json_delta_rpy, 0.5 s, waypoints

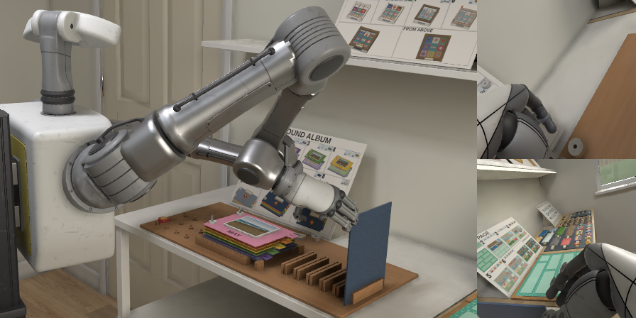R 584 -275 234, 76 9 -64, 15 -99 4, 13, tips 16 36 134, 25 65 135, 6 65 135, -12 66 131. L 791 72 69, -1 0 -100, -95 30 1, 21, tips 15 -25 122, 17 -77 124, 7 -47 80, -11 -43 71. Base. Camera -328 -1236 697, 53 81 -26, 84 -54 3

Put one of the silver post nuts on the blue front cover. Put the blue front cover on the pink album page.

{"right": {"position": {"x": -0.3, "y": 0.6, "z": 0.4}, "rotation": {"roll": 0.0, "pitch": 0.0, "yaw": 0.1}, "thumb": {"thumb_x": -0.4, "thumb_y": -0.1, "thumb_z": 0.0}, "index": {"index_x": 0.0, "index_y": 0.2, "index_z": 0.3}, "middle": {"middle_x": 0.1, "middle_y": -0.7, "middle_z": -0.3}, "ring": {"ring_x": 0.0, "ring_y": -0.6, "ring_z": 0.0}}, "left": {"position": {"x": 6.5, "y": -10.5, "z": -1.1}, "rotation": {"roll": 0.2, "pitch": -0.5, "yaw": 0.9}, "thumb": {"thumb_x": 0.1, "thumb_y": 0.1, "thumb_z": 0.0}, "index": {"index_x": -0.1, "index_y": 0.0, "index_z": -0.1}, "middle": {"middle_x": 0.0, "middle_y": 0.0, "middle_z": 0.1}, "ring": {"ring_x": 0.0, "ring_y": 0.1, "ring_z": 0.4}}, "base": {"forward": 0.0, "left": -0.1, "turn_left": 0.0}}
